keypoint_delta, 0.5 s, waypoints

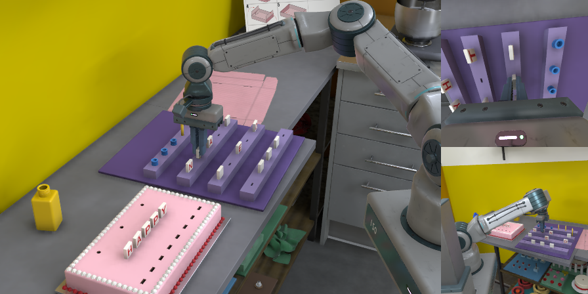R -52 748 1271, 0 100 0, -93 0 37, 7. Base. Camera 804, 0 50 86, 100 0 0

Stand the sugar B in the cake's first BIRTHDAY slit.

R493429459491500495507500504 B500500500
